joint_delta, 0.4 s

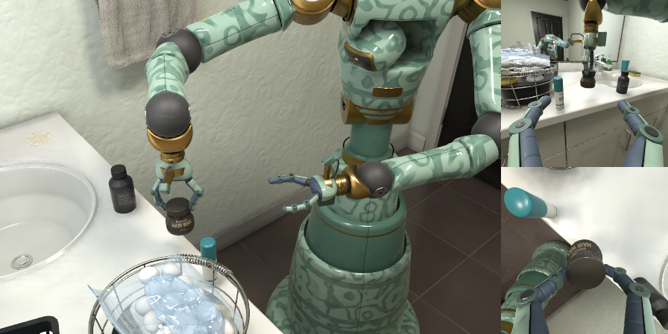R joints 38 68 -31 88 72 -94 102, 375 -399 107, 0 0 -100, -5 -100 0, 31, tips 0 -20 95, 0 22 96. L joints 45 7 -84 84 -126 -7 -104, 342 -230 106, 26 -97 2, -97 -26 -3, 70, tips 0 41 96, 0 -40 97. Torso joints 387. Camera 1020 -276 644, -82 -1 -58, 0 100 0

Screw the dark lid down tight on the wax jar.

R486480501321478575406485t500535478i500455459 L496508502510499501498501t500501500i500499500
